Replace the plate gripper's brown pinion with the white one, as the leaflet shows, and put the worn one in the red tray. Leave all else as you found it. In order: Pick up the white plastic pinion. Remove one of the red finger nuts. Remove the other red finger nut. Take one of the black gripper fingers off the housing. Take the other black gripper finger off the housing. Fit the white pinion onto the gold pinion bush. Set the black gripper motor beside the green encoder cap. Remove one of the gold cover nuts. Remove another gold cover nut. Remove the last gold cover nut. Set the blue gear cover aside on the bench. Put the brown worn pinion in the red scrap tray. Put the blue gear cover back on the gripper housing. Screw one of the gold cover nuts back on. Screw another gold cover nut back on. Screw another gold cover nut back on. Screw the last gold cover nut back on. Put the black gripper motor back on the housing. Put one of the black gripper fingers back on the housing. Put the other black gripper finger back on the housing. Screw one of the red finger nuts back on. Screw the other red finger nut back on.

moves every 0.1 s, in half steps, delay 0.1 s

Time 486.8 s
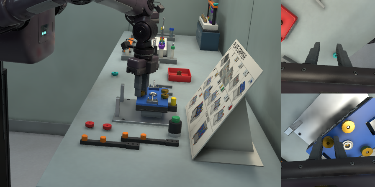C518 R507611587500600500571500570024e461518534 L509586683500600500417500444036e452510730

R498500498500610500500
R498500498500610500500e502504502
R498500498500610498500e502498506
R498500498500610500500e502498506
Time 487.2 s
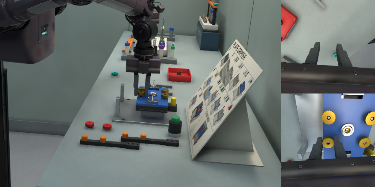C518 R508611587500600500600500494024e461519533 L509586683500600500417500444036e452510730

R498500498500608500500e502502502
R498500498500608498500e502500504
R498500498500610500500e502502502
R498500498500608500500
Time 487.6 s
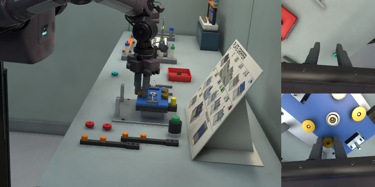C518 R508611587500600500563500422024e461518534 L509586683500600500417500444036e452510730

R498500498500600500500e504512496
R498500498500562500500
hold
hold
